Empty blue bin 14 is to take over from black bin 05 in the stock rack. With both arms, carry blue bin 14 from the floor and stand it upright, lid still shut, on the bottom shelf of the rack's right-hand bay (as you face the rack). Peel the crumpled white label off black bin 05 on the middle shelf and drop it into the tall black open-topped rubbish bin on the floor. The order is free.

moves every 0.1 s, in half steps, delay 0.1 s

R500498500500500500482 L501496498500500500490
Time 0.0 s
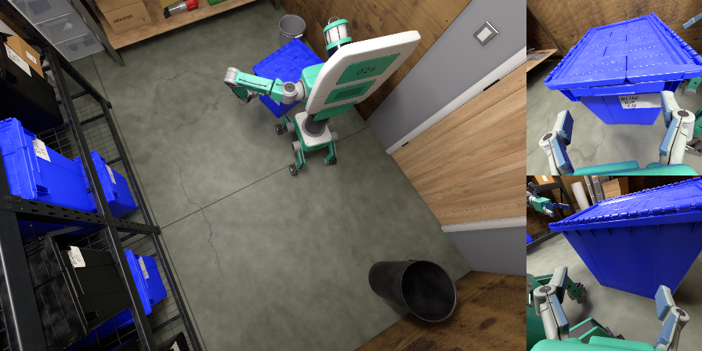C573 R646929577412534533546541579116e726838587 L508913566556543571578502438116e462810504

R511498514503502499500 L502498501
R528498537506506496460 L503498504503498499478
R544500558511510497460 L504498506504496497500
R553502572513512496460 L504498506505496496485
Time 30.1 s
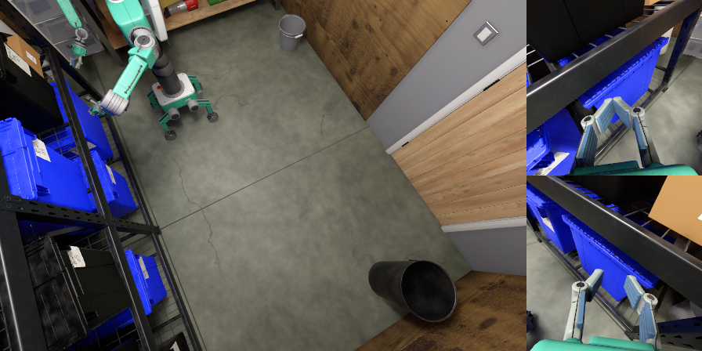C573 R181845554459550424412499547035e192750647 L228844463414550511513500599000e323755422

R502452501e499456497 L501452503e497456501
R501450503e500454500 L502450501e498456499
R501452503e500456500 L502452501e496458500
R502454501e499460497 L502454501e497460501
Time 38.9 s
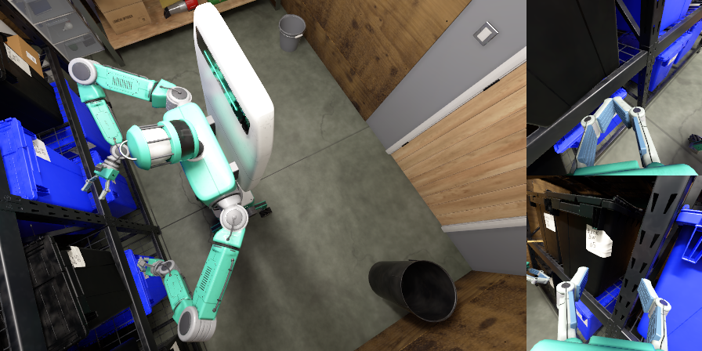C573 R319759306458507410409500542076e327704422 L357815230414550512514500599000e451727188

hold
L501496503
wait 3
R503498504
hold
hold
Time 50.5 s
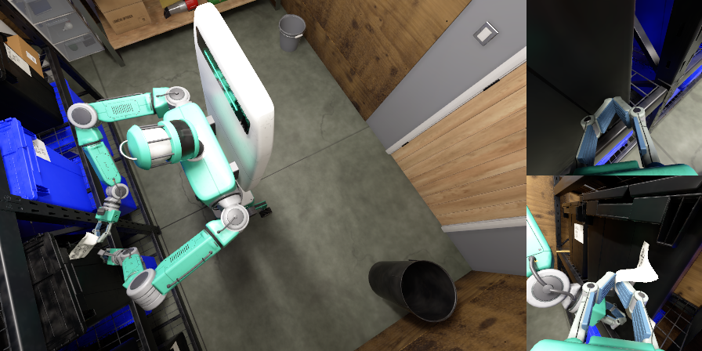C573 R331767258480502402402502520001e326716379 L313812240413550505506500600000e410719215

R490518582511514497500 L560514501
R488524595513516497500 L572514503500502500500
R486532594514518498500 L577516503e534512464
R486542589515518497500 L578518501500502500500
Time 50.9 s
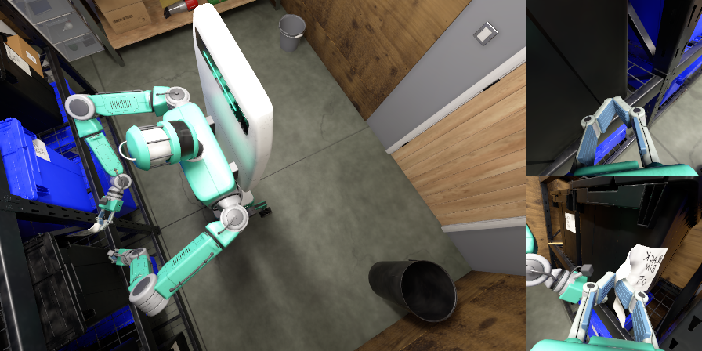C573 R328772275470511405405502531001e324712391 L325815239413550505506500600000e416720209

R486556580516516495500 L576522501
R488568572514514494500 L572526499
R489580562514512494500e494536521 L571532498501500498500
R492588552515510492500e495542511 L568538494500498496500
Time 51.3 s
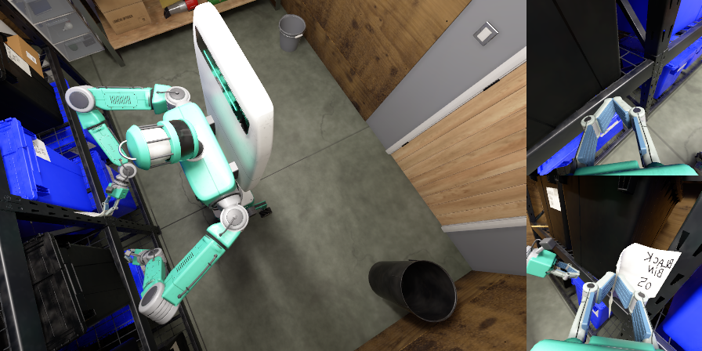C573 R325785292460523411409501541001e323716398 L341821239414550505506500600000e423723203

R491588545515510492500e495540504 L565542491499496497500
R492588543515510492500 L559544490501494498500
R493590544515510492500 L559552490500494496500
R493588544515508492500 L554552487500494496500
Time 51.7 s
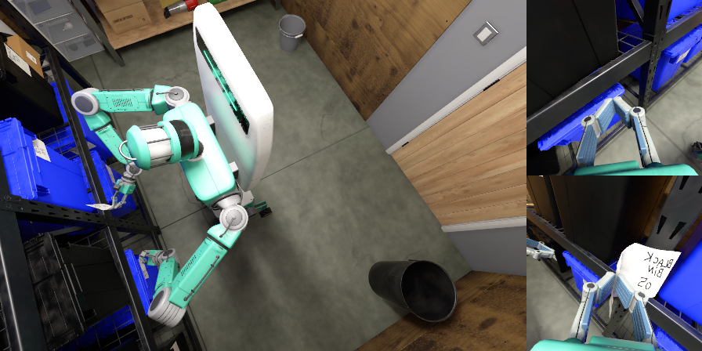C573 R322805302455535418412501548001e322725398 L355831237415552503503500600000e427730200

R493590544515508492500 L549550487499494497500
R493586544515508492500 L547548488499494497500
R493578539515508492500e503542499 L541542490500494496500
R493568535513508493500e503536499 L536536491500494496500
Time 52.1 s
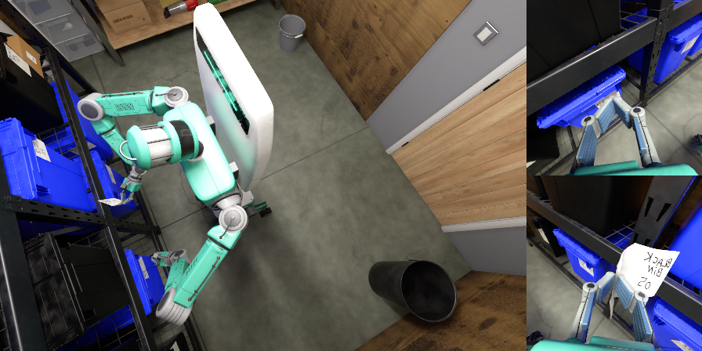C573 R321825311453546425415501553001e323733398 L366842234416555499499500600000e430739199

R496554529509506496500e503530499 L530528493
R498540521506504496500e503522495 L523522494500496500500
R500520513504504497500e502512496 L513510497
R500504504
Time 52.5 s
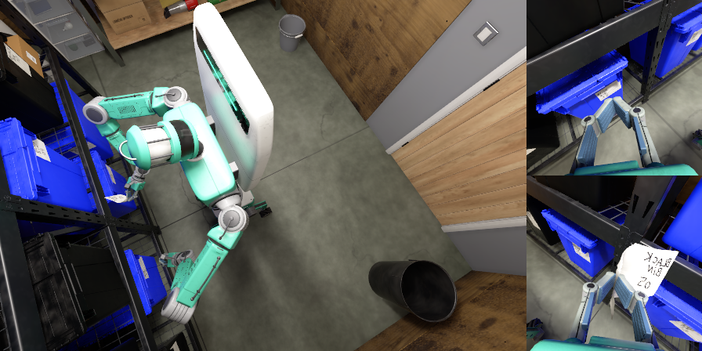C573 R319836316452552430418500557001e323738398 L371848233417556496495500600000e431743199

R501498503
hold
L502498501
hold
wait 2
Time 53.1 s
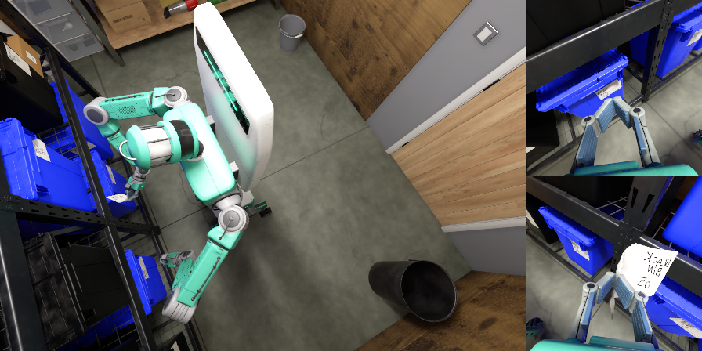C573 R320836316452553430418500557001e323738398 L371849232417556496495500600000e431743199

R504496502
hold
R501496503
hold
B499502503
B497506511
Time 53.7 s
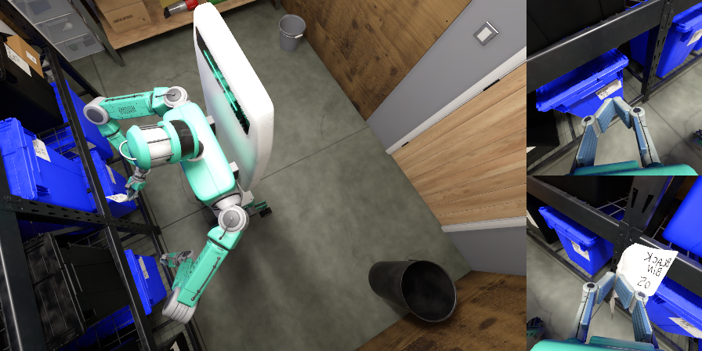C573 R320836316452553430418500557001e323738397 L371849232417556496495500600000e432743198

B494512522
L505498498500500500500 B490519533
R508494493502500501500 B486526544
R508494493 B483531554
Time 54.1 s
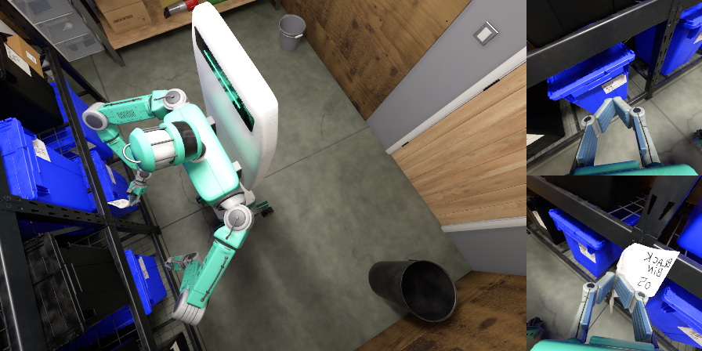C573 R327836303458553426414501551001e326738380 L385848224418556489487500599000e453743193

B481535562
B479537569
B476539574
B475541577
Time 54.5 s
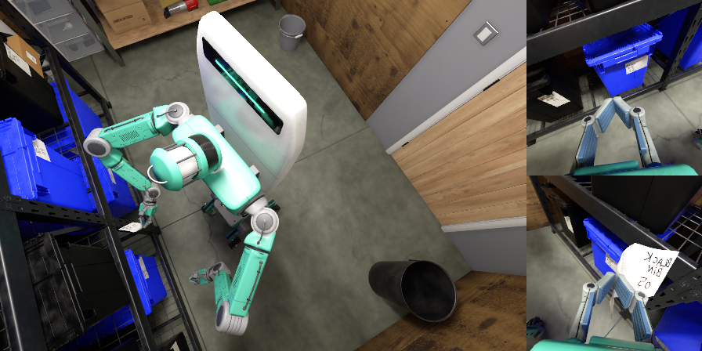C573 R353836270472553420406500533001e336738344 L425849203421556474469500595000e499743186

B475542579
B475542578
B476541575
B478539570
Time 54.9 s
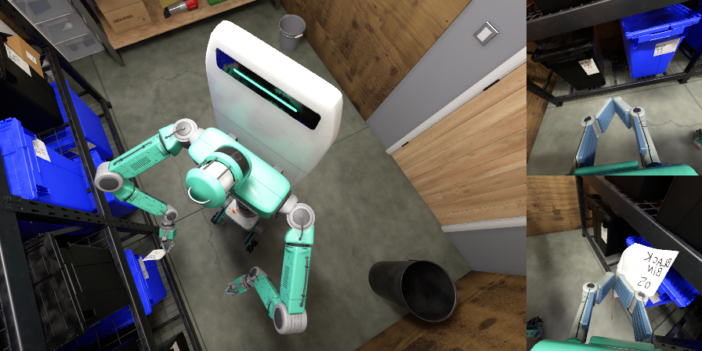C573 R390836239491553416401500510001e357738307 L476849191429556457448500585000e551743191

B480535564
B483530556
B486525547
B489520536
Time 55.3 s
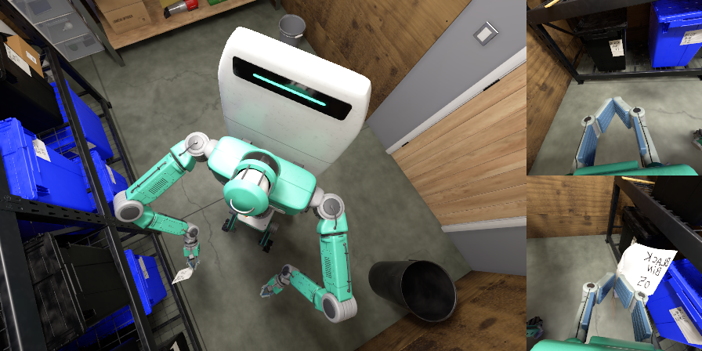C573 R425836220507553416400500492001e377738284 L518849189438556444433500574000e588743202

B493514525
B497507513
B499504507
B502507512
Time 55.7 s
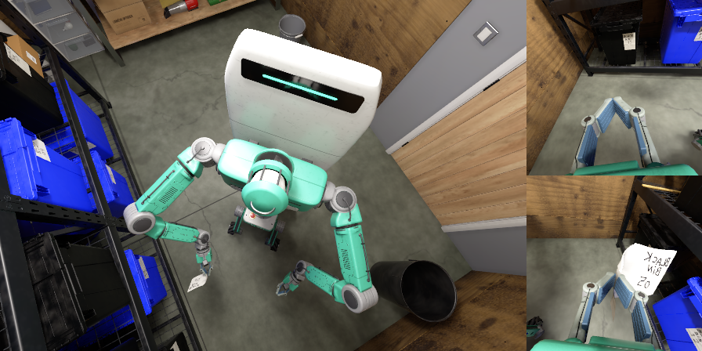C573 R437836216512553416401500486001e383738278 L532849190442556441428500570000e598743207

B504515523
B506523534
B507531545
B509537556
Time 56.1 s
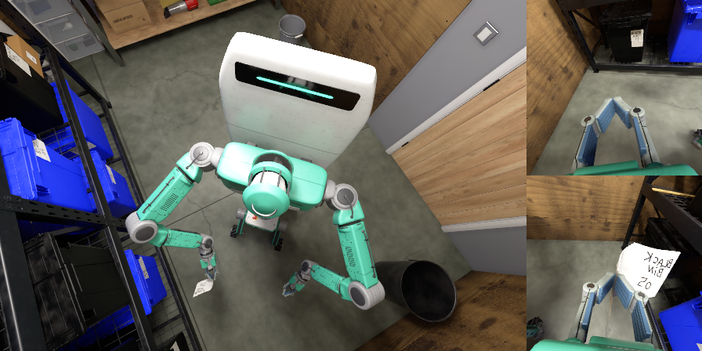C573 R450836206520553417403501477001e397738259 L547848188448556436423501563000e618743211

B510542564
B510545570
B510547574
B510548577
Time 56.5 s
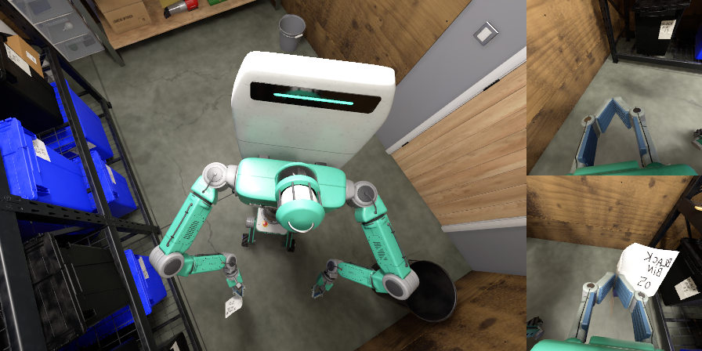C573 R493836186535553423409500459001e430738226 L591849187461556427412500547000e656743224

B510549578
B510548577
B509547573
B509543567
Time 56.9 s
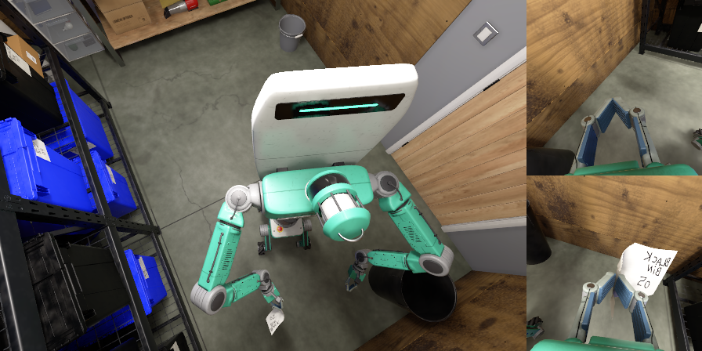C573 R544836174552553433421500439001e473738199 L639849198479556420403500526000e693743249

B508538560
B507532552
B506526541
B505519530
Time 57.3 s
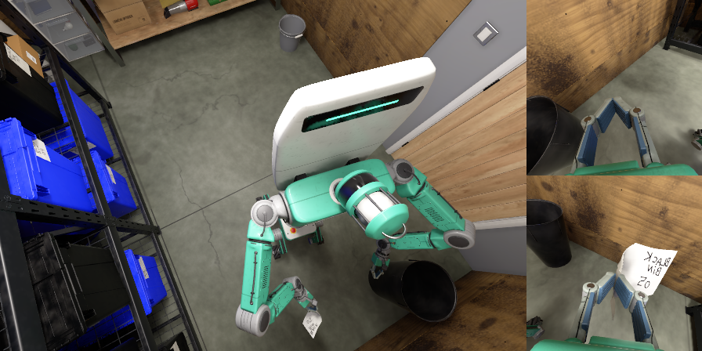C573 R583836174562553443432500426001e505738187 L673849214492556417400500509000e716743270

B503511518
B502505508
B505503509
B510506518
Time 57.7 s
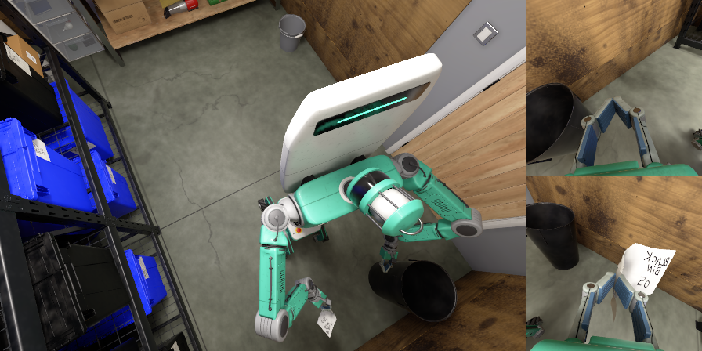C573 R594836174565553446436500423001e513738184 L681849218497556417400500504000e720743275

B517511530
B523517541
B529521552
B533523561
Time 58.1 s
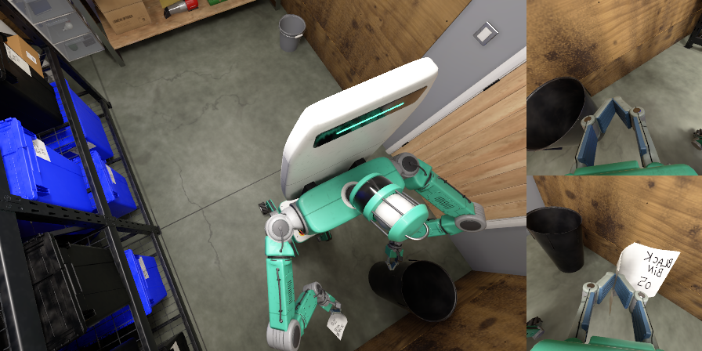C573 R614836170571553453444501417001e539738171 L697848223506556417400501493000e733743287

B536525568
B539527573
B541529576
B541529578
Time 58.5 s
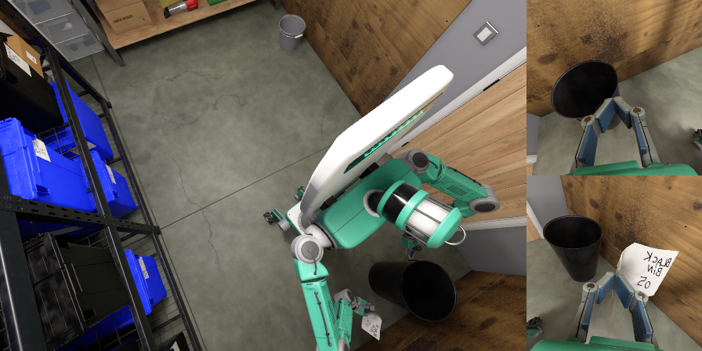C573 R660836171579553469463500407001e587738155 L730848240523556420404500473000e751743310

B540529577
B539528575
B537527570
B534524564
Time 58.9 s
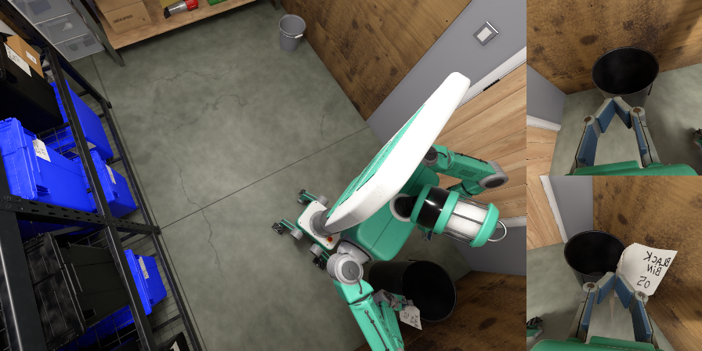C573 R707836182584553487485500401001e638738150 L759849266540556427412500452000e765743338

B529520555
B524516546
B518512535
B512508523
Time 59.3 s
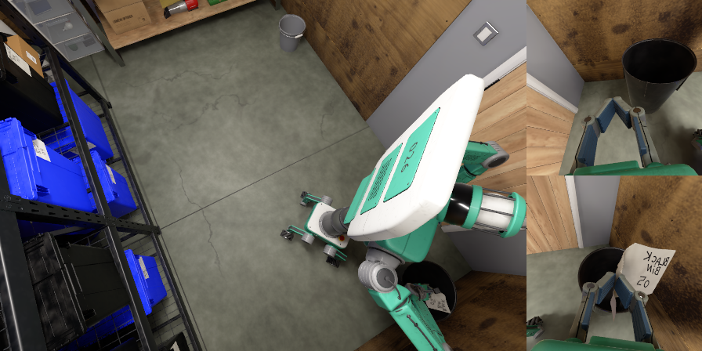C573 R738836197585553500500500400001e671738153 L776849287551556434421500439000e769743356

B506504510
hold
hold
hold
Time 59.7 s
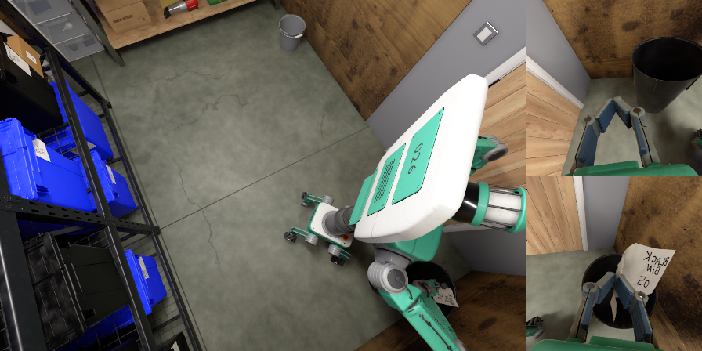C573 R742836199585553503503500400001e675738153 L779849291553556436423500437000e770743358

hold
hold
hold
hold
